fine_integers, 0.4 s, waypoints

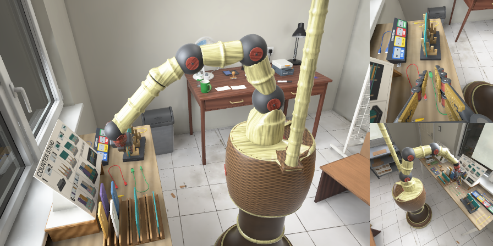R 685 -72 98, 8 -62 -78, -99 -14 1, 19. Base. Camera 325 1002 871, 5 -86 -51, -100 -3 -6
68475,-7180,9831,19733,-17086,6844,1897,0,0,0

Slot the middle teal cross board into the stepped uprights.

63988,8460,7631,20865,-17315,5810,1900,-10,24,0
